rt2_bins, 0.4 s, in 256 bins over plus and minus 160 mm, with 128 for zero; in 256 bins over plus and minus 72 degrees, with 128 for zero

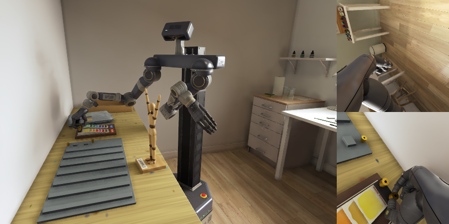R 540 -426 48, -1 0 -100, 100 -4 -1, 2, tips 17 35 106, 18 60 108, 7 44 70, -10 40 62, -21 39 57. L 199 341 186, -70 29 -65, -58 -76 29, 96, tips 15 12 123, 21 -106 124, 4 -106 125, -13 -107 122, -28 -104 102. Base. Camera 1057 882 533, -70 -66 -27, -69 72 1

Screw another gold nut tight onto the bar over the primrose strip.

0 128 129 128 128 128 49 255 127 123 132 127 132 132 128 128 125 128 128 125 128 128 126 128 128 128 128 128 128 0 128 128 128 128 128 128 128 128 128 128 128 128 128 128 128 128 128 128
